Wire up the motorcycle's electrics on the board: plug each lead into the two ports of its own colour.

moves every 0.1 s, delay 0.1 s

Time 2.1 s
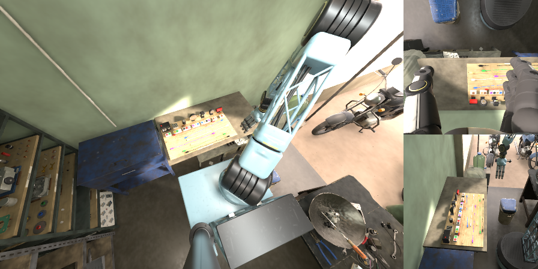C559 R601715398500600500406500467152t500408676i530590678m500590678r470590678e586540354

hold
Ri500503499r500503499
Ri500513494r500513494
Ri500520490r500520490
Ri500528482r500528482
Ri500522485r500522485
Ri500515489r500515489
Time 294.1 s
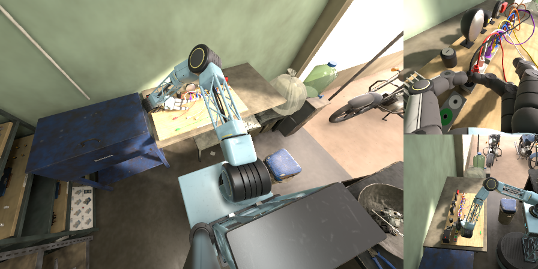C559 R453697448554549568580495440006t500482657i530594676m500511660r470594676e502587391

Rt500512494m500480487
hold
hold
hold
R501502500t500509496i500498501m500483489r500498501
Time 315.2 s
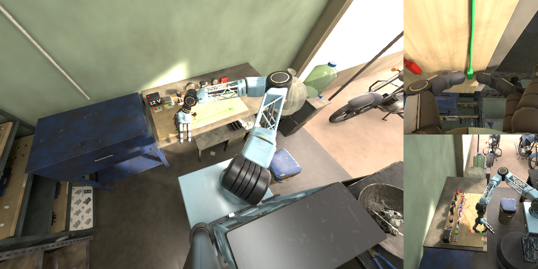C559 R456707383460589477545497411020t500477658i530624657m500521660r470625657e595616387

R501506500
R501506500
Rt500499502m500500501
hold
Rt500499503
Rt500500502m500499501
Rt500504502m500496501
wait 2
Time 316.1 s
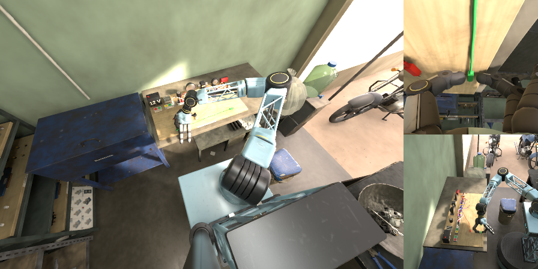C559 R456708384460589478545499411020t500478657i530624657m500521659r470625657e594616387

Rm500495500
Rt500503501m500495500
Rm500495500
Rm500495500
Rt500503501m500495500
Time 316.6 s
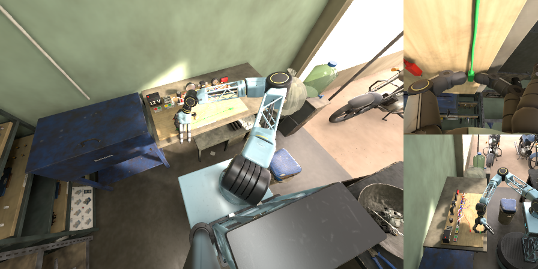C559 R455708384460589478545499411013t500480657i530624657m500516660r470625657e594616387

hold
Rt500500501m500501500
Rt500505498i500497502m500490495r500498501
Rt500512494i500493506m500480487r500495504
Rt500517491i500493506m500473481r500492506
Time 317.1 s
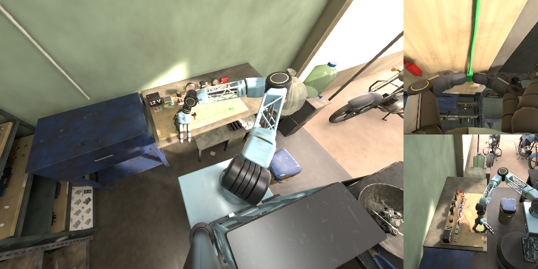C559 R455708384460589478545499411008t500480656i530623658m500511659r470623659e594616387

Ri500492506m500476483r500492506
R502501498t500518492i500492506m500475483r500492506
R502496498i500492506r500492505
R501488499i500492505m500474482r500492505
R500482500t500515492i500492505m500475483r500492505
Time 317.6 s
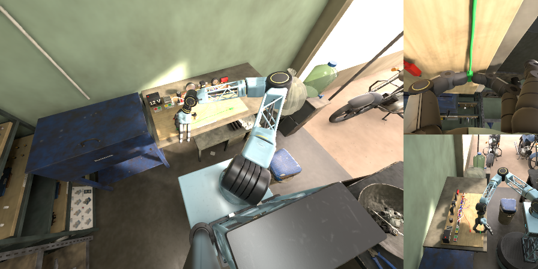C559 R456707383460589478545498411005t500482656i530611667m500511659r470611667e594616387

R500484500t500512494i500492505m500479486r500492505
R500489499t500510495i500492505m500481488r500492505
R500494499t500512494i500492504m500479486r500492504
Rt500514492m500476483r500491504
R500500500t500515491m500474481r500493503
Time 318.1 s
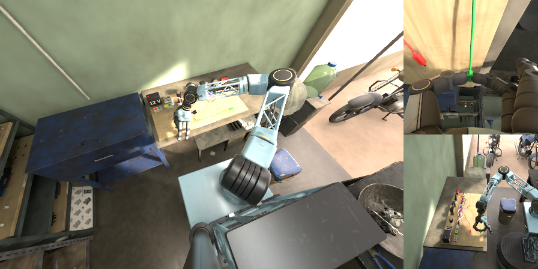C559 R456700383460589478545498411005t500482656i530599675m500511660r470600674e595611386

Rt500516490i500496501m500473480
hold
R500499500i500498501
R499493500502501497500e495491502
R498485500504502494500e486479504
R495475499506502489500e476466507
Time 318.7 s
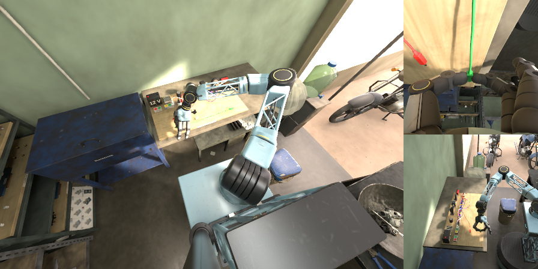C559 R456699383462590479545498410005t500482656i530595676m500511659r470594676e594610386

R494467499507503485500t500515492i500499500m500474482e464452507
R493460500507503483500t500512494i500498501m500479486r500498501e456440504
R492456499508504482500t500513493i500499500m500476484r500499501e451436499
R492455499508504481500t500516491m500473480e447438495
R490452499508503480500i500501500r500501500e443443492
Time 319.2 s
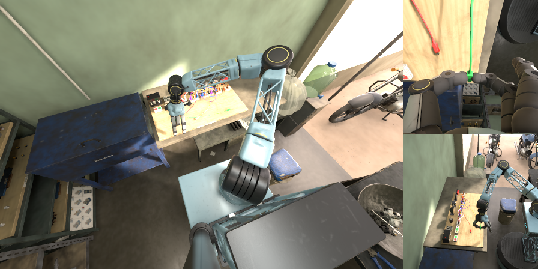C559 R454681384486599492539498408005t500482656i530593677m500511660r470593677e575584388

R488447499508504479500e439444487
R486443498508504479500e438448483
R484440498508504479500e438454480
R483440498507504480500e439462479
R481441497506504480500e441469478
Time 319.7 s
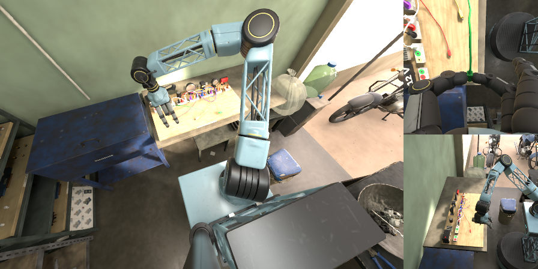C559 R448652384523597506531499405005t500482656i530594677m500511659r470594677e544556381

R480442496506503481500e442475478
R479443496506503482500e444482479
R481451497505503484500
R484462499504502486500
R486470501503502488500e461489480
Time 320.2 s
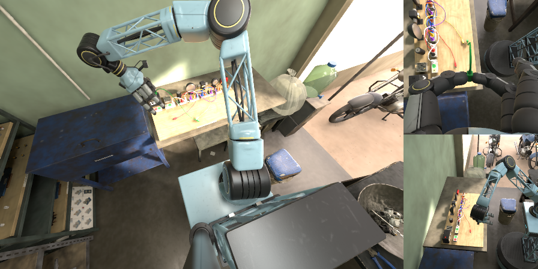C559 R438621382553584513525499403005t500482656i530594677m500511659r470594677e516543370

R487477504503502489500e461481469
R488485507503501490500e461479463
R493499513503501492500e468485470
R499515519502500494500e476494481
R506530523502500496500e481499488
